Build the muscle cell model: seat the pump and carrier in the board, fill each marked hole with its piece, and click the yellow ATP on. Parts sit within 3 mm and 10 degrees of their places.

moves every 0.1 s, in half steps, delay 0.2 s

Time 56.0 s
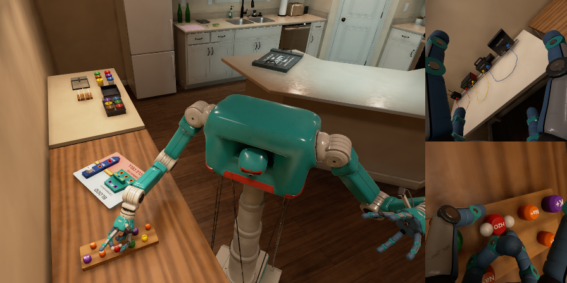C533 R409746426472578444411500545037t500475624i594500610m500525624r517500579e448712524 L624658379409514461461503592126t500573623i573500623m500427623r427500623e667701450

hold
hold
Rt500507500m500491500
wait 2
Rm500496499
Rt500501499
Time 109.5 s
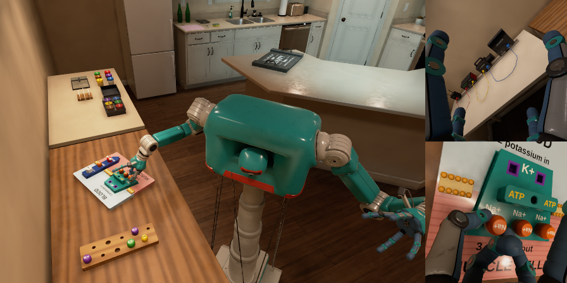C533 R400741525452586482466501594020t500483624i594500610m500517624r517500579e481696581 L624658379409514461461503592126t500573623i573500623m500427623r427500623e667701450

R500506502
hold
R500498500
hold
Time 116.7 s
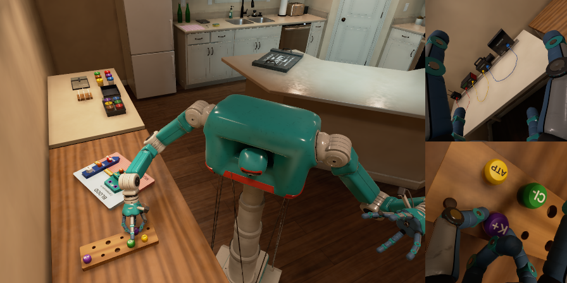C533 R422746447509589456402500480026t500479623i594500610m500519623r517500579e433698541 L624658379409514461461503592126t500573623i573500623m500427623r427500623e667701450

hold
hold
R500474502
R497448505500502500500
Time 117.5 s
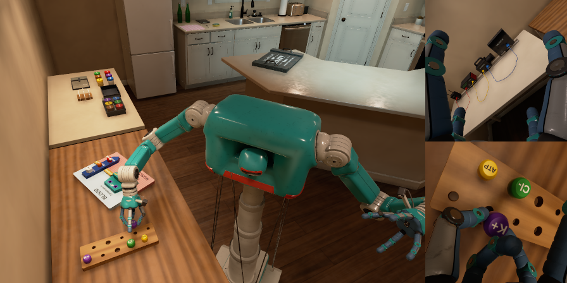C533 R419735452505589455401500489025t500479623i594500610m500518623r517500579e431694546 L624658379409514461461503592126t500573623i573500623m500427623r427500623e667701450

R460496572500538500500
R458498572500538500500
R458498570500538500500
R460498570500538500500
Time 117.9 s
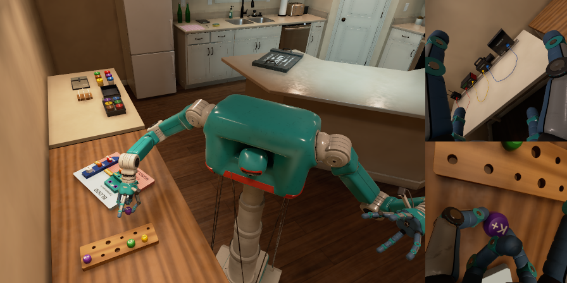C533 R410733468492590456401500517025t500479623i594500610m500518623r517500579e437691559 L624658379409514461461503592126t500573623i573500623m500427623r427500623e667701449

R460498572500536500500
R460496572500536502500
R458496570500538502500
R458496570500538500500
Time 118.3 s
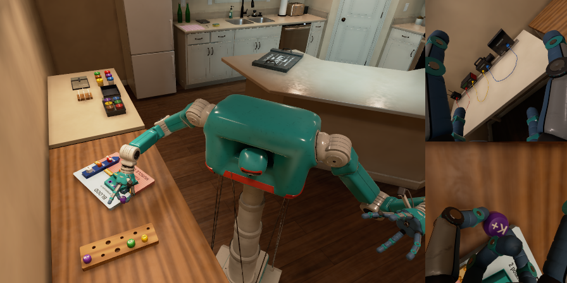C533 R401733484480590460410500544025t500479623i594500610m500518623r517500579e444689569 L624658379409514461461503592126t500573623i573500623m500427623r427500623e667701449

R458498572502538500500
R460498570502536500500
R459498568500536500500e522494521
R461498567500536502500
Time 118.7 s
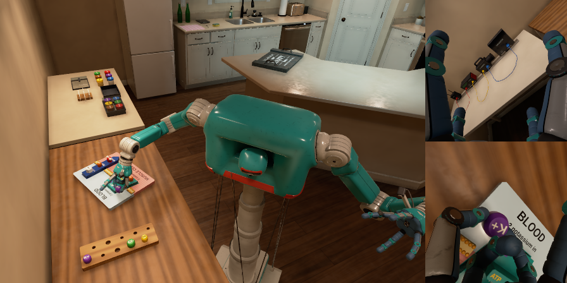C533 R391733500470590468426500568025t500479623i594500610m500518623r517500579e450689575 L624658379409514461461503592126t500573623i573500623m500427623r427500623e667701449

R466496556500530502500
R475496541500522500500
R487498524500512500500
hold
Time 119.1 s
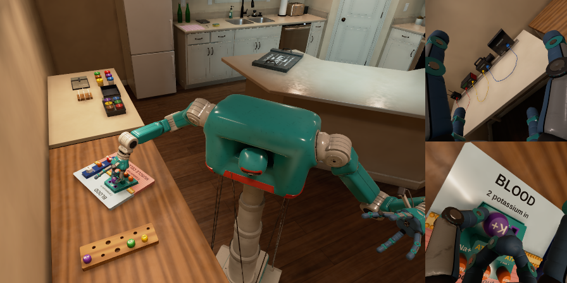C533 R384732512463589475444499583025t500479623i594500610m500518623r517500579e453688578 L624658379409514461461503592126t500573623i573500623m500427623r427500623e667701450

hold
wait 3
R500498498
hold
hold
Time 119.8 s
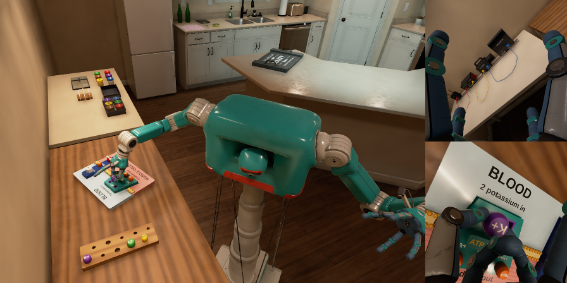C533 R383732513462589476445499584025t500479623i594500610m500518623r517500579e454688578 L624658379409514461461503592126t500573623i573500623m500427623r427500623e667701450

hold
R500508500
R500516500500498502500
R500520500
R498520500500498502500
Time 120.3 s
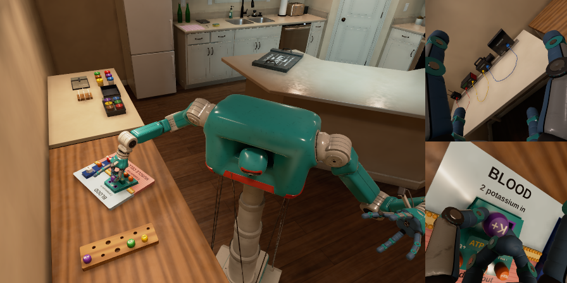C533 R383734513462589476445499583025t500479623i594500610m500518623r517500579e454689577 L624658379409514461461503592126t500573623i573500623m500427623r427500623e667701450

R500516500
R500512500
R500510500
R500508500
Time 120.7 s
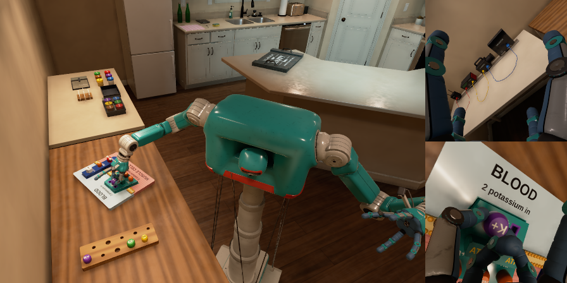C533 R383738513461589476444498583025t500479623i594500610m500518623r517500579e455691577 L624658379409514461461503592126t500573623i573500623m500427623r427500623e667701450

R500506500
R500504500
R500502500
hold
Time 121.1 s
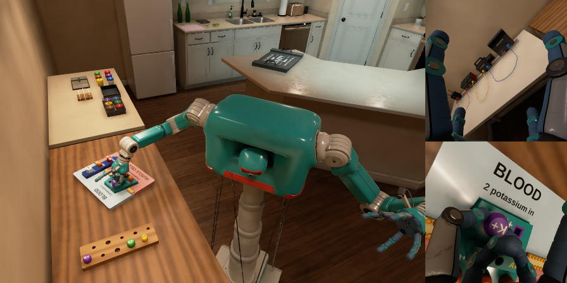C533 R383740513461589476444498583025t500479623i594500610m500518623r517500579e456692576 L624658379409514461461503592126t500573623i573500623m500427623r427500623e667701450

hold
hold
R500504500
R500508500
R500506500
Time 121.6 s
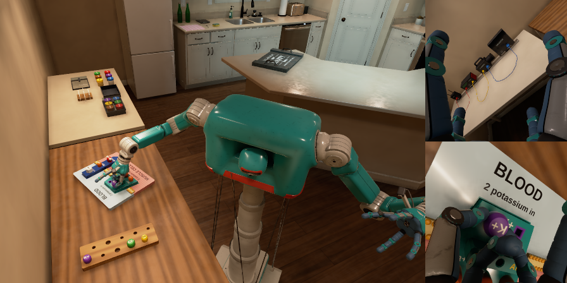C533 R383741513461589476444498583025t500479623i594500610m500518623r517500579e456692576 L624658379409514461461503592126t500573623i573500623m500427623r427500623e667701450

hold
hold
hold
hold
hold
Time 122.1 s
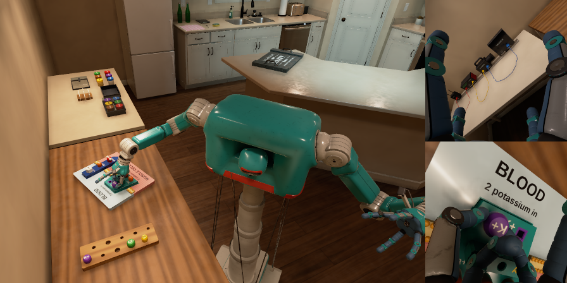C533 R383742513461589476444498583025t500479623i594500610m500518623r517500579e456692576 L624658379409514461461503592126t500573623i573500623m500427623r427500623e667701450

R500498502
hold
hold
hold
Rt500494500m500510500
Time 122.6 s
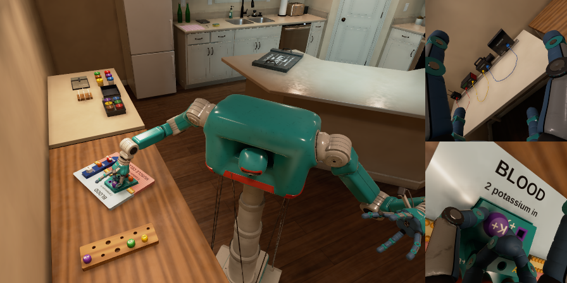C533 R383742513461589476444498583026t500479623i594500610m500518623r517500579e456692576 L624658379409514461461503592126t500573623i573500623m500427623r427500623e667701450

Rt500491500m500509499
Rt500489499m500508498
Rt500496500m500506500
Rt500502500m500501501
Rt500505501m500499502
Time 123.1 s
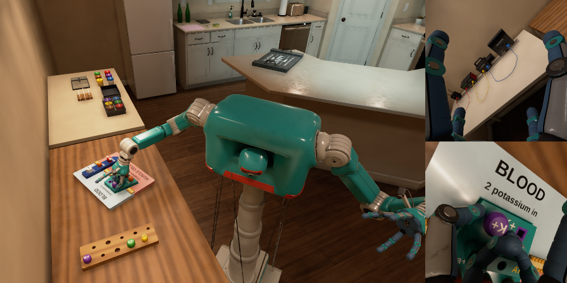C533 R383742513461589476444498583040t500472623i594500610m500525622r517500579e456692576 L624658379409514461461503592126t500573623i573500623m500427623r427500623e667701450

hold
hold
Rt500501500
Rm500499500
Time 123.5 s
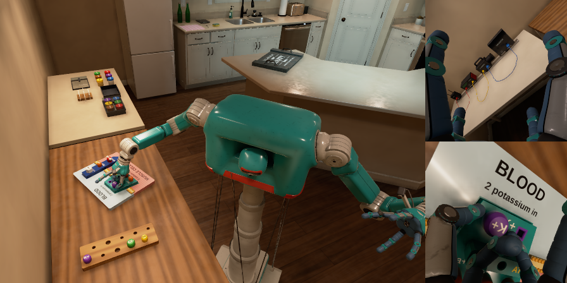C533 R383742513461589476444498583038t500474624i594500610m500526623r517500579e456692576 L624658379409514461461503592126t500573623i573500623m500427623r427500623e667701450

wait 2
R500474500
R500454494
R503456462500498500500e471490491
R503468429
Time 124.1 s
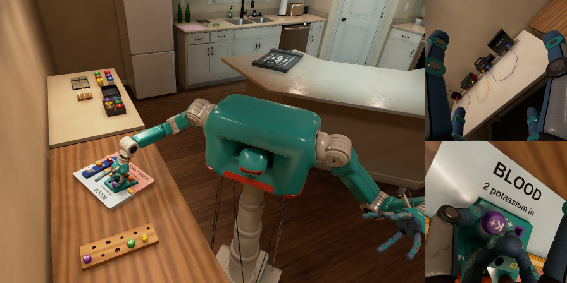C533 R383737513461589476444498583037t500475623i594500610m500525623r517500579e455691576 L624658379409514461461503592126t500573623i573500623m500427623r427500623e667701450

R504484406500496498500
R506494398500496498500
R505498396500496500500
R505498396500496500500
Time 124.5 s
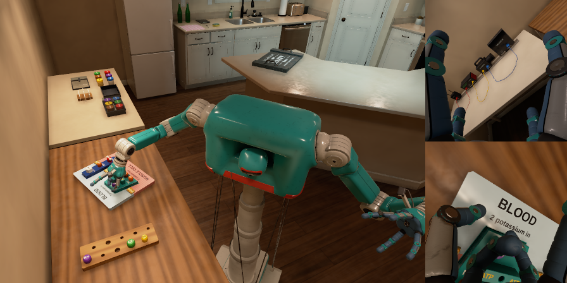C533 R384734494463589475442499581037t500475623i594500610m500525623r517500579e445694566 L624658379409514461461503592126t500573623i573500623m500427623r427500623e667701449

R506498398500496500500
R505498396500496500500e465512418
R505496396500496498500
R506496398500496498500
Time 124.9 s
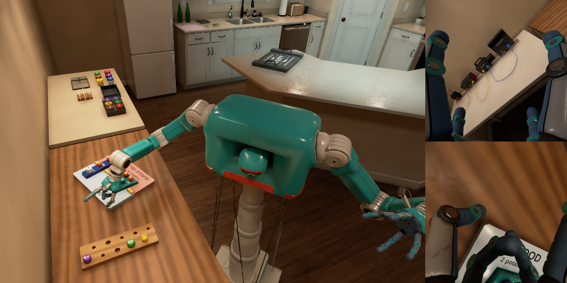C533 R385734473463589474440499580037t500475623i594500610m500525623r517500579e439698552 L624658379409514461461503592126t500573623i573500623m500427623r427500623e667701449

R506498398498496500500
R506498398498496500500
R505498396500496500500
R505496396500496500500
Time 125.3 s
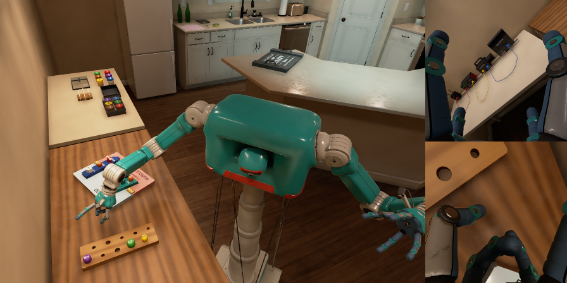C533 R386734447465589472437499578037t500475623i594500610m500525623r517500579e432700527 L624658379409514461461503592126t500573623i573500623m500427623r427500623e667701450

R506496400498496500500
R505498406498496500500e497484414
R505498420
R503496439498498500500
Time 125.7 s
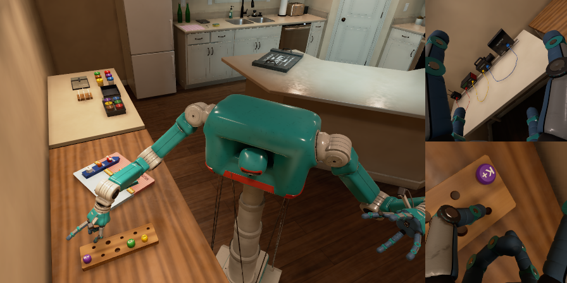C533 R387734425465589471435499576037t500475623i594500610m500525623r517500579e431698506 L624658379409514461461503592126t500573623i573500623m500427623r427500623e667701450

R502496468
R500496492
R500498502
hold
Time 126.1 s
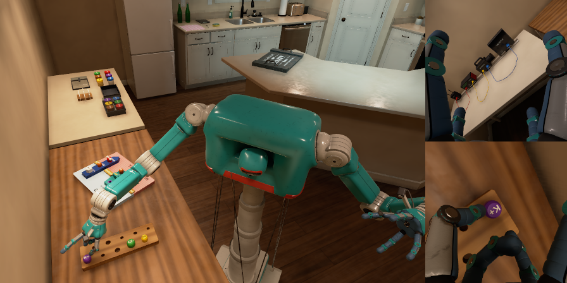C533 R387734416466589471434500575037t500475623i594500610m500525623r517500579e432696498 L624658379409514461461503592126t500573623i573500623m500427623r427500623e667701450

hold
hold
R495508497
R490518494
R490524492500500498500
